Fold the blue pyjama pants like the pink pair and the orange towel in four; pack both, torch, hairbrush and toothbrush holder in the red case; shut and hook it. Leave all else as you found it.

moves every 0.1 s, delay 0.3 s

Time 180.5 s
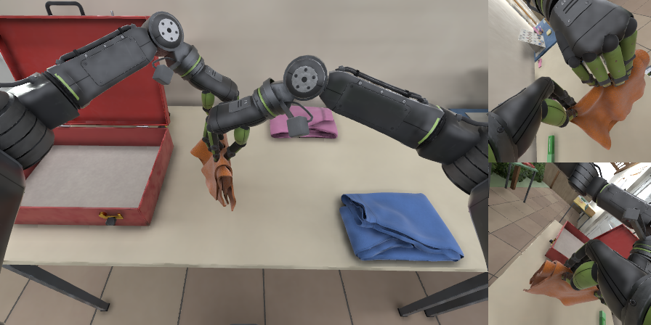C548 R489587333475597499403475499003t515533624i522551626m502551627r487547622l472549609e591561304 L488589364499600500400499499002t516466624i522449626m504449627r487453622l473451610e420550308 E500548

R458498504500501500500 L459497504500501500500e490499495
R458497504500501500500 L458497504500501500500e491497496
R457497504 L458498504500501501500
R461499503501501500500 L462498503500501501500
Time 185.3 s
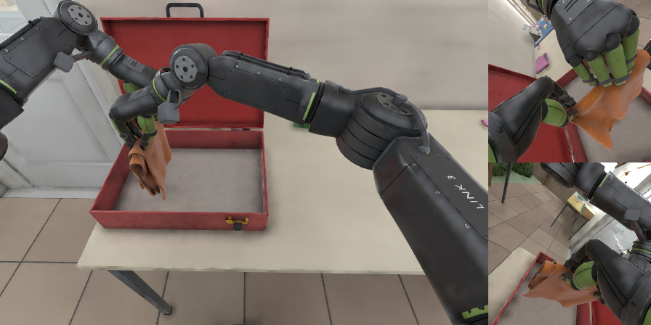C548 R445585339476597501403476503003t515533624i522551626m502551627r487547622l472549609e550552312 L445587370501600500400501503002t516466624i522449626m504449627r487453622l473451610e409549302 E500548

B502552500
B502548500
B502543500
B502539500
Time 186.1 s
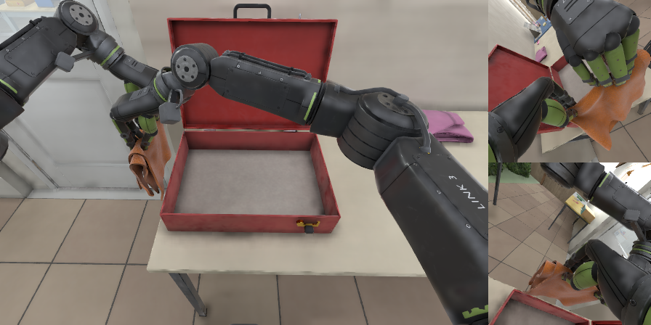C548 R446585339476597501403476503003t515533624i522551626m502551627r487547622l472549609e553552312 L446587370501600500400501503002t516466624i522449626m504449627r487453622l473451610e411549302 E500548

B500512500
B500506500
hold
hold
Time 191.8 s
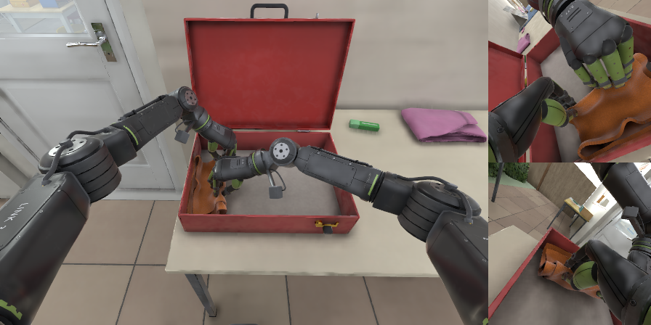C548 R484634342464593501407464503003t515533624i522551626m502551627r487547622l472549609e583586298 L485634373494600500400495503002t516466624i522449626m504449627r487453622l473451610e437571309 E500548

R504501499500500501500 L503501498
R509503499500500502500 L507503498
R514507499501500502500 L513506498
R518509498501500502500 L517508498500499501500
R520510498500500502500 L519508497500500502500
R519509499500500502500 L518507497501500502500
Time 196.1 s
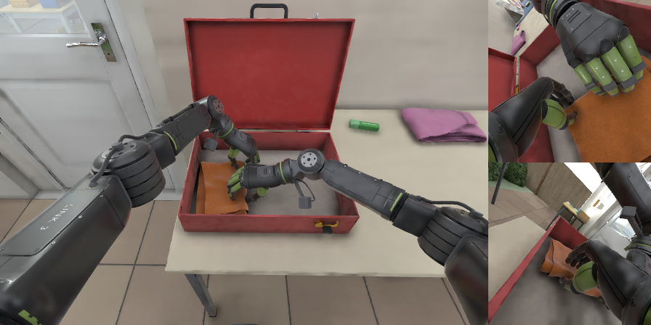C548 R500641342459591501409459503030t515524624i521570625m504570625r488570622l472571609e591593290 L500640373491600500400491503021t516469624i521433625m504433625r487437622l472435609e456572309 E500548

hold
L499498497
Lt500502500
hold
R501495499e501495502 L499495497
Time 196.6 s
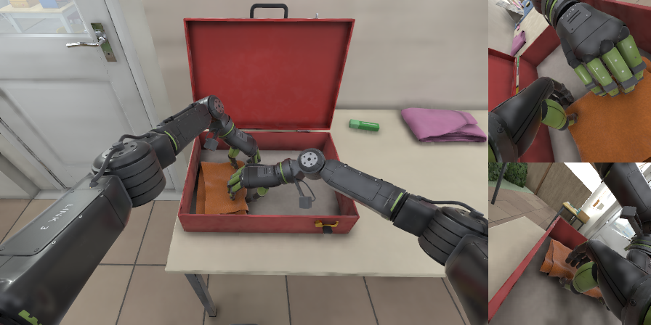C548 R500641342459591501409459503030t515524624i521570625m504570625r488570622l472571609e591593290 L500640373492600500400491503027t515474624i521431625m504431625r487432622l472430609e456572309 E500548

R503487498e505491503 L500487497
R506477498500500499500e510487503 L500477496500500499500
R510469498e513484503 L499469494500500498500e474487505
R513463499500500499500e515480502 L495464493500500496500e469485504
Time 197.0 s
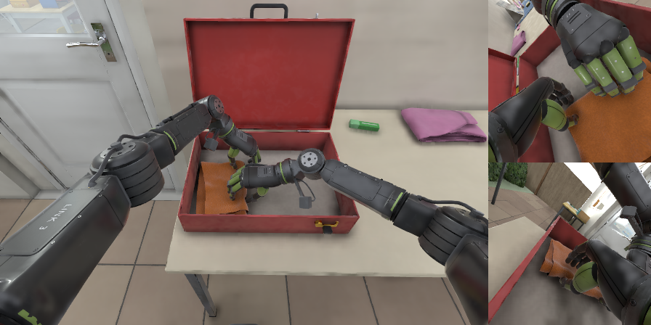C548 R500641342459591501409459503030t515524624i521570625m504570625r488570622l472571609e592592290 L500640373491600500400491503030t515475624i521430625m504431625r487430622l472428609e455572309 E500548

R514462499500500498500 L491463492500500494500e467487501
R516464499 L487466490499500492500
R518468499500499498500 L485469489499500492500
R521472499500499497500 L482472488499500492500
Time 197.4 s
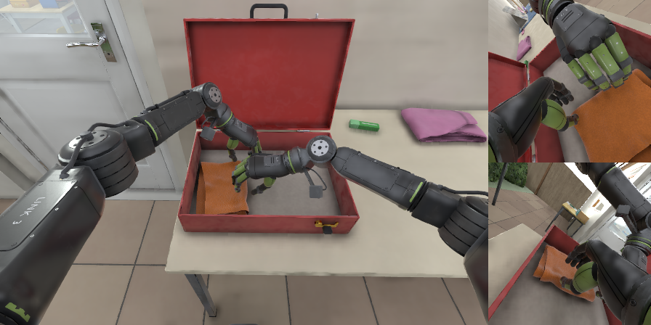C548 R504629342460592502408460503030t515524624i521570625m504570625r488570622l472571609e598585291 L499628372494600501400494503030t515475624i521430625m504431625r487430622l472428609e443567310 E500548

R523476500499499497500 L479476486500499491500
R526478501499499497500 L474479483500499491500
R530480503 L470481481499499491500
R531483503500500498500e512487494 L469484481499500491500e464501482
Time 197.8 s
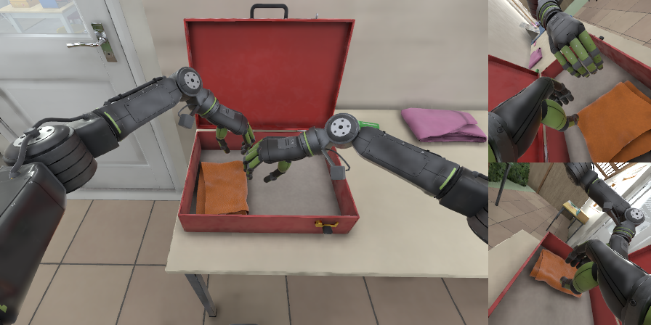C548 R513615342463593501407463502030t515524624i521570625m504570625r488570622l472571609e605577290 L494615368506600500400506503030t515475624i521430625m504431625r487430622l472428609e427565309 E500548

R529487503500500497500 L470487482499500492500
R525490502 L475491484499500494500
R519494502500499499500 L481495487499500496500
R512497502500499499500 L488496492
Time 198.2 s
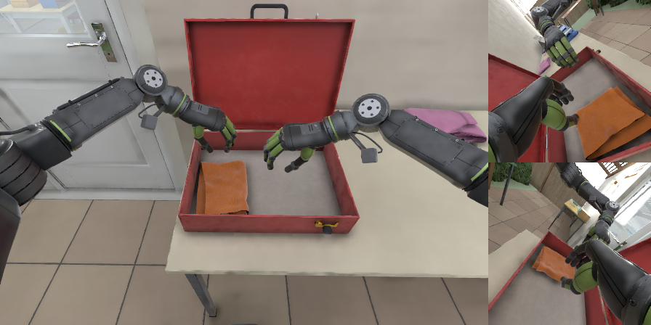C548 R524608343466594500406466502030t515524624i521570625m504570625r488570622l472571609e611572287 L484607361518598500402518501030t515475624i521430625m504431625r487430622l472428609e409565301 E500548

L495499496500500499500
R501499499 L499499499
hold
hold
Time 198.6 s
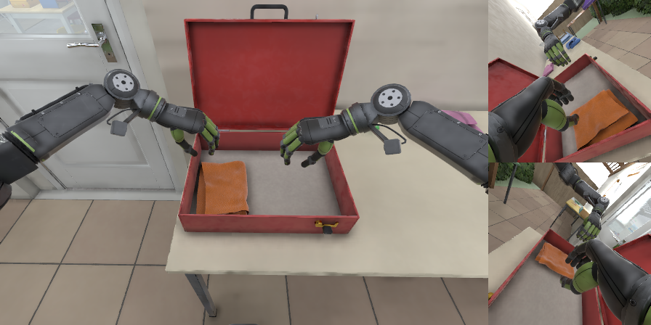C548 R534604345469595500405469501030t515524624i521570625m504570625r488570622l472571609e613570285 L474604355525597500403525501030t515475624i521430625m504431625r487430622l472428609e400567295 E500548

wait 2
L501499499
hold
L500499500
hold
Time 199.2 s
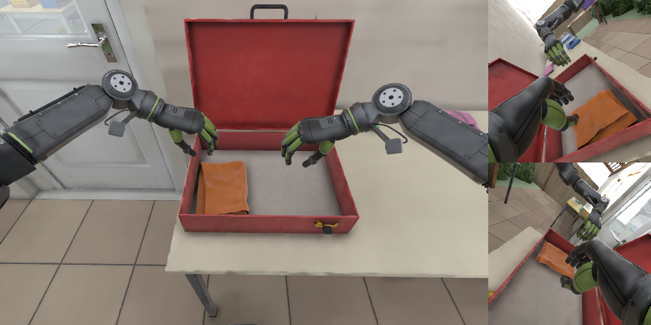C548 R534605345469595500405469501030t515524624i521570625m504570625r488570622l472571609e613570285 L474604355526597500403526501030t515475624i521430625m504431625r487430622l472428609e400567295 E500548

L500499499
hold
B500498500
B500494500
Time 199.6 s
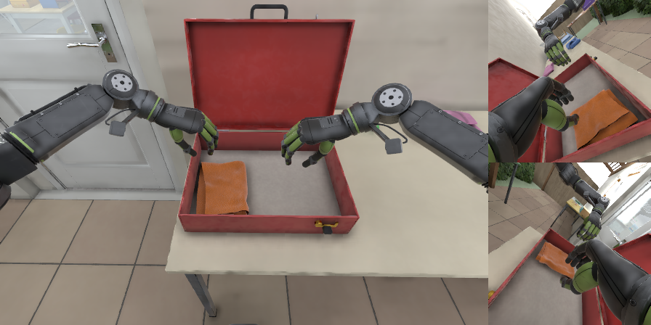C548 R534605345469595500405469501030t515524624i521570625m504570625r488570622l472571609e613570285 L474604356526597500403526501030t515475624i521430625m504431625r487430622l472428609e400567295 E500548

B499489500
B499484500
B499480500
R502499499 B499476500
B498472500
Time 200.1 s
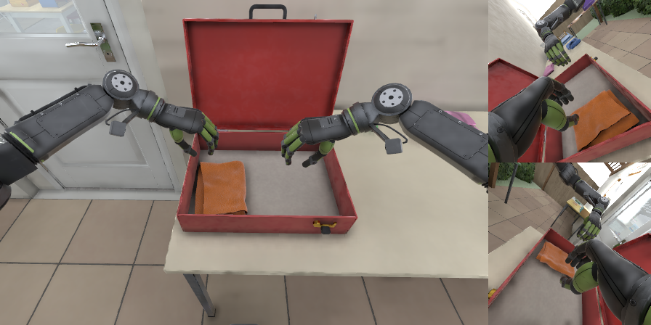C548 R535604345469595500405469501030t515524624i521570625m504570625r488570622l472571609e614570285 L474605355526596500404526501030t515475624i521430625m504431625r487430622l472428609e401567295 E500548

B498468500
B498464500
B498461500
B498457500
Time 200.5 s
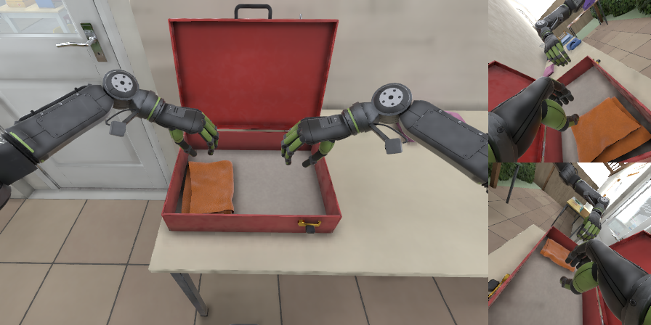C548 R534605345469595500405469501030t515524624i521570625m504570625r488570622l472571609e614570285 L474604355526597500403526501030t515475624i521430625m504431625r487430622l472428609e401567295 E500548

B497453500
B497450500
B497447500
B497444500
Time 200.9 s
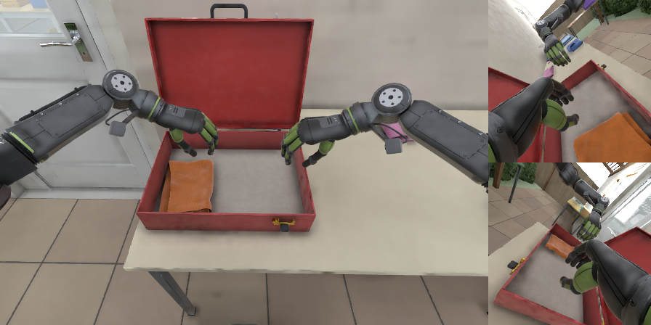C548 R534604345469595500405469501030t515524624i521570625m504570625r488570622l472571609e614570285 L474604355526597500403526501030t515475624i521430625m504431625r487430622l472428609e401567295 E500548

B497442500
B497440500
B497438500
B496435500
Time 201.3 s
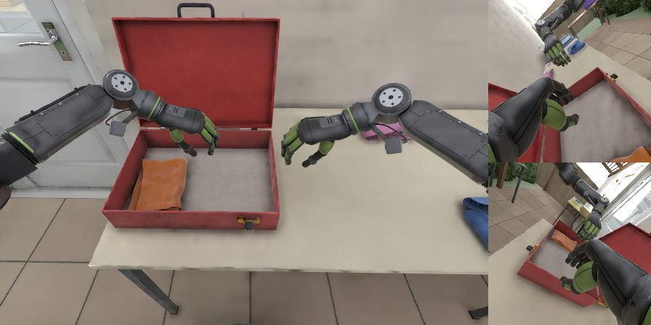C548 R534604345469595500405469501030t515524624i521570625m504570625r488570622l472571609e614570285 L474604355526597500403526501030t515475624i521430625m504431625r487430622l472428609e401567295 E500548

B496434500
B496433500
B496432500
B496431500
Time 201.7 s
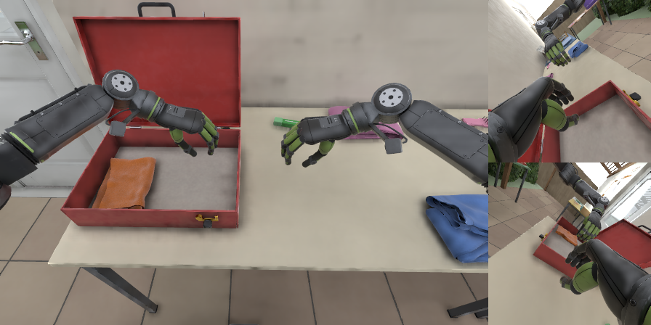C548 R534605345469595500405469501030t515524624i521570625m504570625r488570622l472571609e614570285 L474604355526597500403526501030t515475624i521430625m504431625r487430622l472428609e401567295 E500548

B496430500
B497430500
B497430501
B496431501
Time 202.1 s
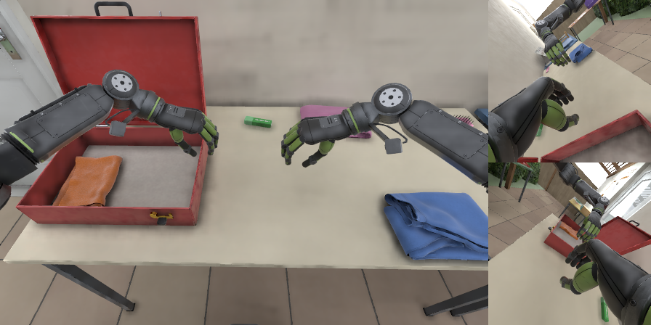C548 R534604345469595500405469501030t515524624i521570625m504570625r488570622l472571609e613570285 L474604355526597500403526501030t515475624i521430625m504431625r487430622l472428609e400567295 E500548

B496432500
B496433499
B496434500
B496436500
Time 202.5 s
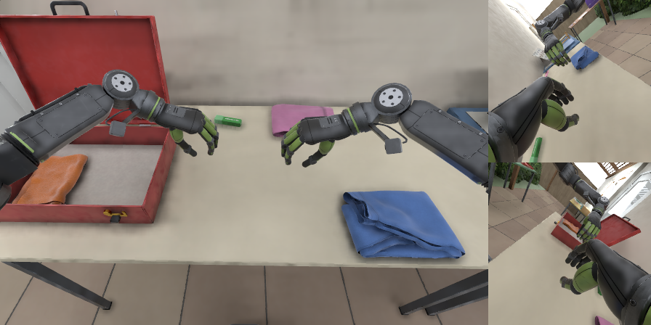C548 R534605345469595500405469501030t515524624i521570625m504570625r488570622l472571609e613570285 L474604355526597500403526501030t515475624i521430625m504431625r487430622l472428609e400567295 E500548

B497438500
B497439500
B497441500
B497444500
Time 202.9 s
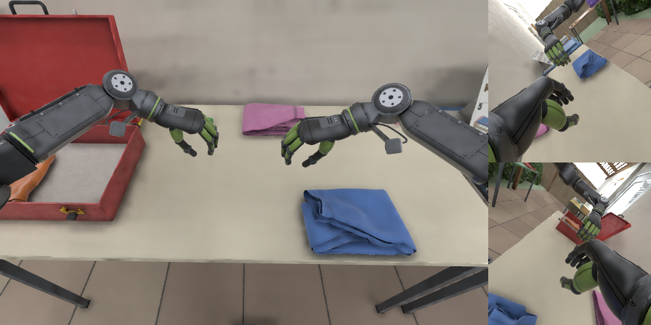C548 R534605345469595500405469501030t515524624i521570625m504570625r488570622l472571609e613570285 L474604355526597500403526501030t515475624i521430625m504431625r487430622l472428609e400567295 E500548

B497448500
B497451500
B497454500
B498457501
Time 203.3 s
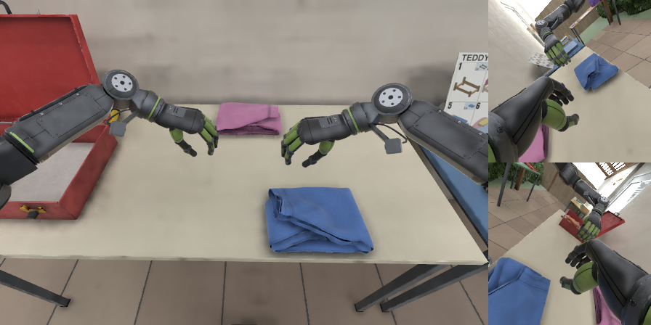C548 R534605345469595500405469501030t515524624i521570625m504570625r488570622l472571609e616570285 L474604355526597500403526501030t515475624i521430625m504431625r487430622l472428609e403567295 E500548

B498460500
B498464500
B498468500
B498472500
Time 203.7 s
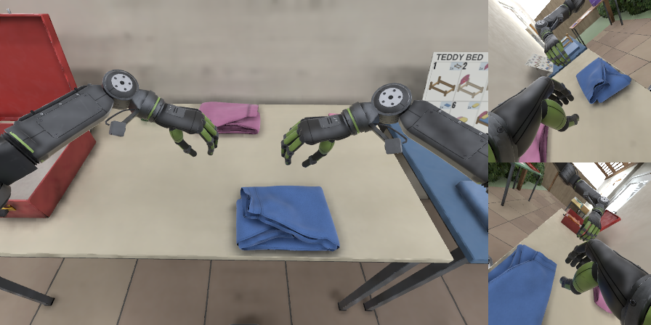C548 R534605345469595500405469501030t515524624i521570625m504570625r488570622l472571609e613570285 L474604356526597500403526501030t515475624i521430625m504431625r487430622l472428609e400567295 E500548

B499476500
B499481500
B499485500
B499489500
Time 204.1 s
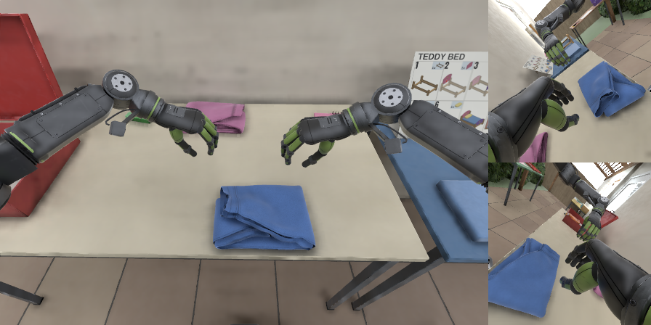C548 R534605345469595500405469501030t515524624i521570625m504570625r488570622l472571609e612570285 L474604355526597500403526501030t515475624i521430625m504431625r487430622l472428609e400567295 E500548

B500494500
hold
hold
R499502496t500497500i500503500m500503500r500504499l500504500 L498501494500500498500t500503500i500498500m500498500r500498500l500498500
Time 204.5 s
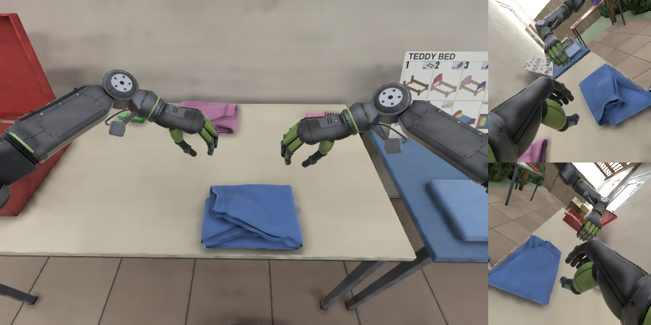C548 R534605345469595500405469501030t515524624i521570625m504570625r488570622l472571609e613570285 L474604355526597500403526501030t515475624i521430625m504431625r487430622l472428609e400567295 E500548

R502505492500500501500t500491500i500509500m500509500r500509499l500509500 L499503487500500496500t500515500i500486500m500486500r500487500l500486500
R504510487500500502500i500508500m500508500 L499507480500500493500t500526500i500474500m500479501r501480501l500479499
R505513485500500502500r500505500 L499510477500500491500t500526500i500477500m500475500r500476500l500479496
R504515485500499502500 L498512477500500491500i500484500m500483500r500482499l501489496
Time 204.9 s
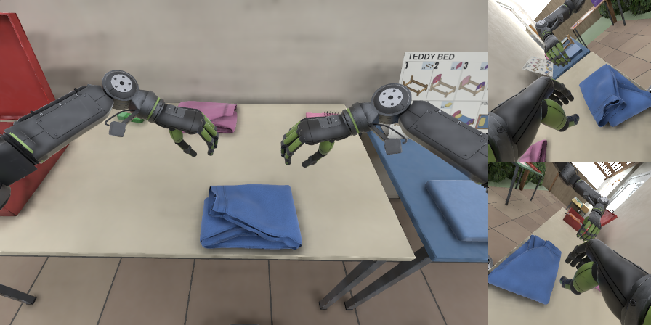C548 R534605345469595500405469501030t515524624i521570625m504570625r488570622l472572609e613570285 L474604355526596500404526501030t515475624i521430625m504431625r487430622l472428609e400567294 E500548

R503515487500499502500l500501500 L498513479500500491500m500491499l500494497
R502516488500499502500 L498514482500500490500
R502516489500500502500 L499516484499500490500
R502517491500500502500 L499516487499500491500
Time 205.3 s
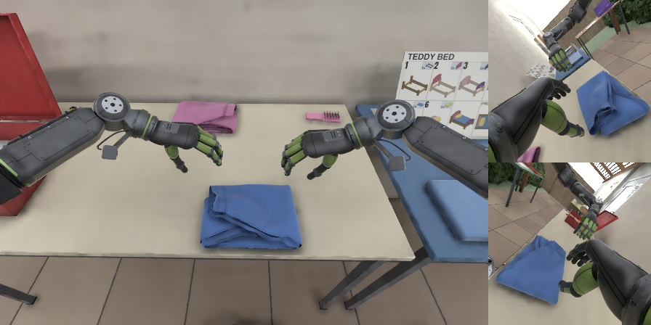C548 R536610339466594500406466500047t515516624i521578625m504578625r488578621l472580609e616573280 L474609346538593500407538501086t515504625i521403625m504404626r487404622l473406607e393573287 E500548

R501517492500499502500 L500516490500500492500e499513491
R500517493 L501518492500500494500e501511493
R500518494500500501500 L502519493500500495500
R500518495500500502500 L503520494500500496500
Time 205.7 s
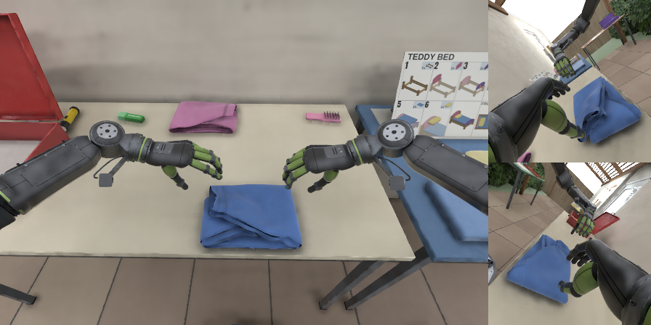C548 R537618335463593500407463500048t515515624i521578625m504578625r488578621l472581609e618576276 L474616340551586499414551501090t515506625i521400626m504401625r487400621l473404607e391581280 E500548

R499518495500499502500 L504521494500500496500
R499517495 L504520495500500497500
R500515496e498504500 L504518497500500497500
R499511498 L503514498
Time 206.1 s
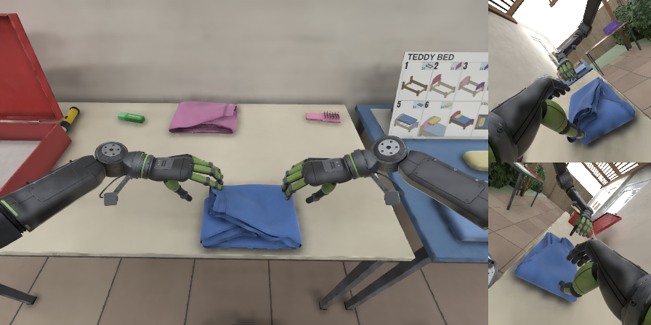C548 R537626332461592499408461499048t515515624i521578625m504578625r488578621l472581609e618580274 L475624337557582499418557501090t515506625i521400626m504401625r487400621l473404606e392586277 E500548

R499507499501500501500 L502509499500500498500
R499504499 L501504499
hold
L500499499
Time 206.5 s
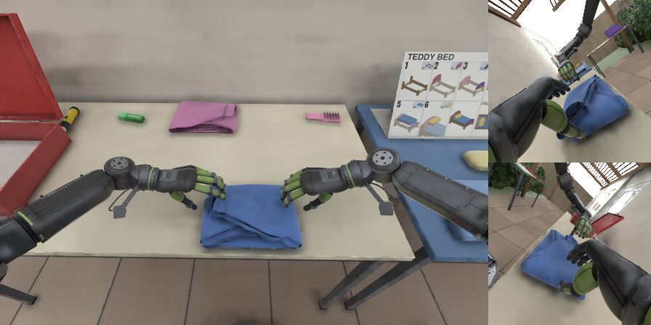C548 R536633331460592499408460499048t515515624i521578625m504578625r488578621l472581609e617583274 L477632336561579499421561501090t515506625i521400626m504401625r487400621l473404606e394592276 E500548

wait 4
R501499499
hold
hold
hold
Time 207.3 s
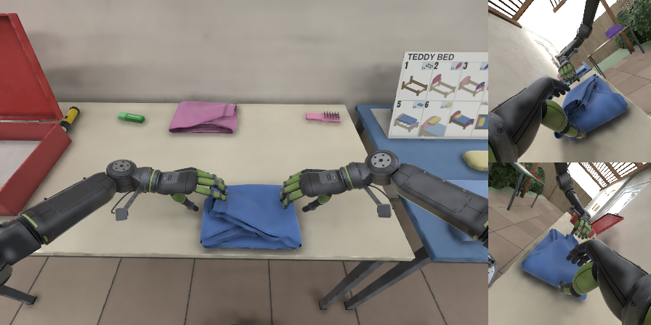C548 R536634331459591499409459498048t515515624i521578625m504578625r488578621l472581609e616584274 L477634336562579499421562501090t515506625i521400626m504401625r487400621l473404606e395593276 E500548

R500502499 L500500499
R500505499 L500502499
R499508499 L501504499
R499510499500499500500 L501505499
R500512499 L501506499
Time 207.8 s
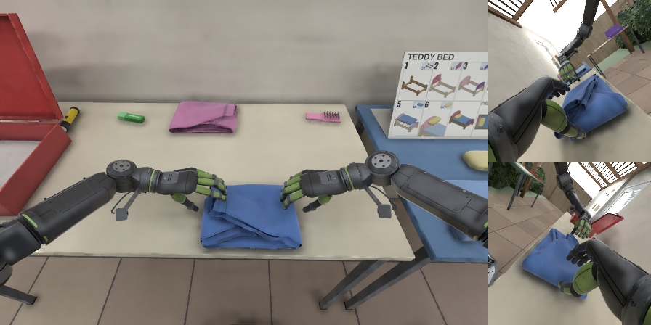C548 R536635331459591499409459498048t515515624i521578625m504578625r488578621l472581609e616584273 L477634336562579499421562501090t515506625i521400626m504401625r487400621l473404606e395593276 E500548

R500513499 L501506499
R499511499 L501505499
R499509499 L501504499
R500506499 L501503499
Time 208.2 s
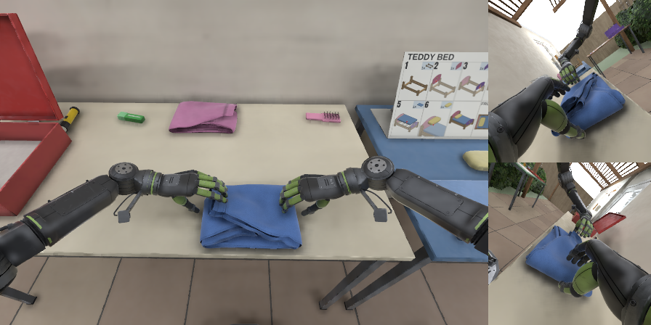C548 R536640331459591499409459497048t515515624i521578625m504578625r488578621l472581609e615586274 L477637336562579499421562501090t515506625i521400626m504401625r487400621l473404606e396594276 E500548

R500504499
L500500499
R499500499
hold
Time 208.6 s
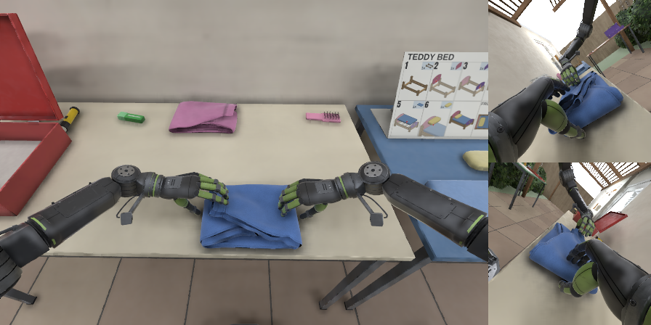C548 R536644331459591499409459498048t515515624i521578625m504578625r488578621l472581609e613588274 L478639336562579499421562501090t515506625i521400626m504401625r487400621l473404606e397595276 E500548

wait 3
R500500499 L500500499
hold
L500500499
L500500500
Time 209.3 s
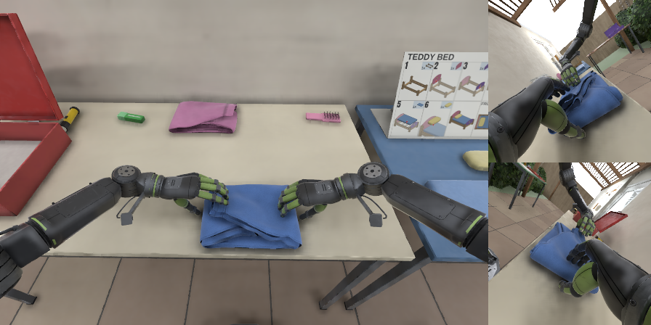C548 R536644331459591499409459498048t515515624i521578625m504578625r488578621l472581609e613589274 L478639336562579499421562501090t515506625i521400626m504401625r487400621l473404606e397595276 E500548

hold
hold
Rm499500500
hold
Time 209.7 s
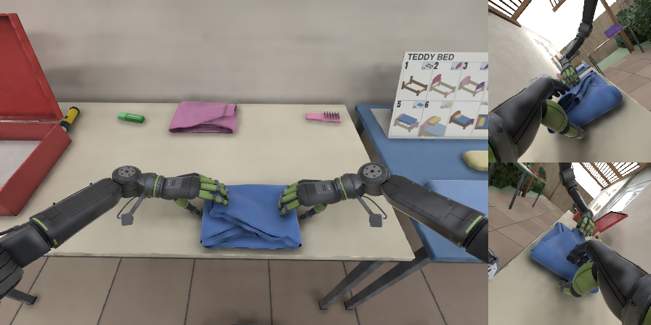C548 R536645331459591499409459498048t515515624i521578625m504578625r488578621l472581609e613589274 L478639336562579499421562501090t515506625i521400626m504401625r487400621l473404606e398596276 E500548

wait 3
Rm501501500
hold
R499500499 L500500499
R499501499 L502502499
R498502499 L503503499
R498502500 L504504498
L503503498
Ri500501501m500499501 L502502499
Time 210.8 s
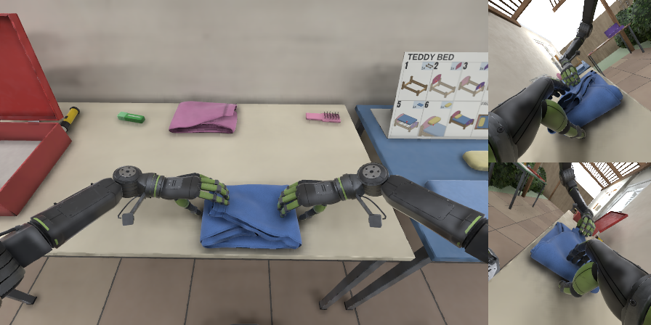C548 R536645331459591499409459498048t515515624i521578625m504579625r488578621l472581609e613589274 L478640336562579499421562501090t515506625i521400626m504401625r487400621l473404606e398596276 E500548

L501501499
Lt501501500
Lt501501499
Rt499499501i501500500
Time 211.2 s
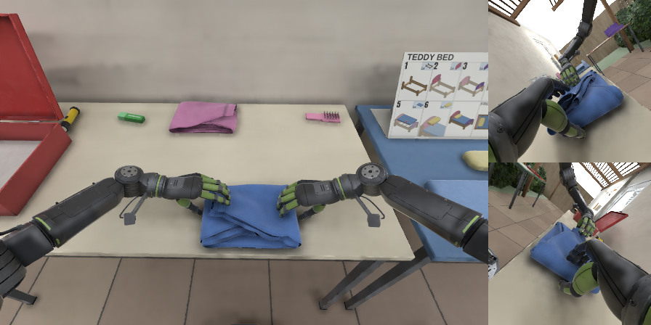C548 R535645331459591499409459498048t516516624i521579626m504578626r488578621l472581609e612589274 L479640336561579499421561501089t515505625i521400626m504401625r487400621l473404606e399596277 E500548

Rm499500500
Ri500499499m499501499
Ri500499499
Rt499498500 Lt501501500
Rt499500500i500499500m500499500r500499500 Lt501499501m500501500r500502500l500499500
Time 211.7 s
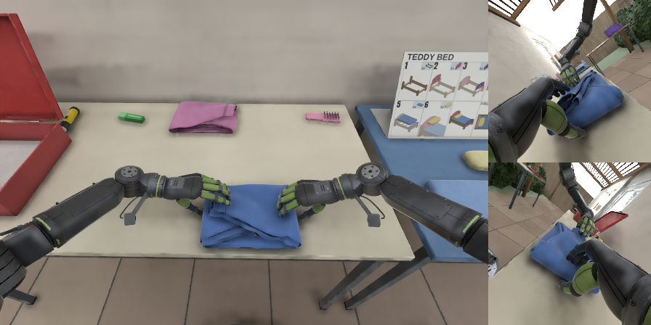C548 R535645331459591499409459497047t516516625i522579626m504578626r488578621l472581609e612589274 L479640336561579499421561501090t515505624i521400626m504401625r487400621l473404606e399596277 E500548

R499502499t499505499i500495500m501495500r500495500l500496500 L501501499t500493501i500504500m500505500r500505500l500505502
R498502499 L502502499t500494500r500505500
R497502499t500505500i500495500m500495500r500495500l500496500 L503503499i500504500m500505500r500506500l500503501
R497501499t500503500i500495500m500495500r500495500l500496500 L502502499t500497500i500504500m500505500r500506500l500508501
R497501499t500503500i499495500l500496500 L502501498t500495500m500505500r500506500l500508501
R497501499t500504500i499495500m500495500r500496500l500496500 L503502499t500495500i500503500m500505500r500505500l500507501
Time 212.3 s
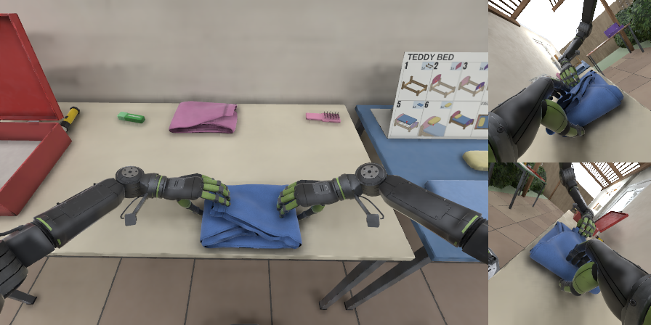C548 R535645331459591499409459497043t515519624i521576625m504576625r488576621l472579609e612589274 L479640336561579499421561501083t515501625i521403626m504404625r487403621l473406607e399596277 E500548

R497502499i500495500m500496500r500495500l500495500 L504502499t500496500i500503500m500505500r500505500l500506500
R497502499t500504500i500495500m500496500l500495500 L503502499t500495500i500503500m500505500r500505500
R497502499t500505500i500494500m500495500r500495500l500495500 Lt500495500i500503500m500505500r500505500l500504500
R497502499i500494500r500495500l500495500 L502502499t500496500i500504500m500505500r500505500l500505500
